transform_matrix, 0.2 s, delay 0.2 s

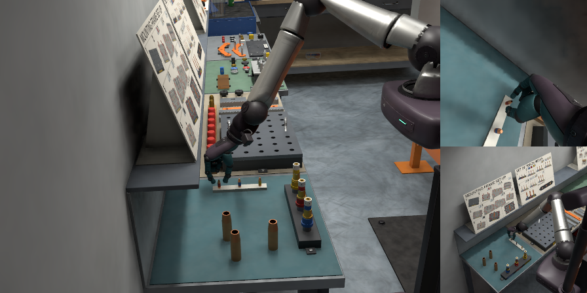R 599 -135 40, 0 0 -100, 100 -7 0, 10, tips 15 29 124, 15 65 126, 6 43 74, -10 40 66, -21 39 60. Base. Camera 650 1075 753, -5 -89 -45, -100 8 -6
matrix: 0.068 0.998 -0.004 0.599 0.998 -0.068 0.003 -0.135 0.002 -0.004 -1.000 0.040; gripper: 0.010; thumb: 0.015 0.029 0.124; index: 0.015 0.065 0.126; middle: 0.006 0.043 0.074; ring: -0.010 0.040 0.066; little: -0.021 0.039 0.060
base: 0.000 0.000 0.000

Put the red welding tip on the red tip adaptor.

matrix: 0.068 0.998 -0.002 0.599 0.998 -0.068 0.002 -0.136 0.002 -0.002 -1.000 0.027; middle: 0.006 0.043 0.075; little: -0.021 0.039 0.059
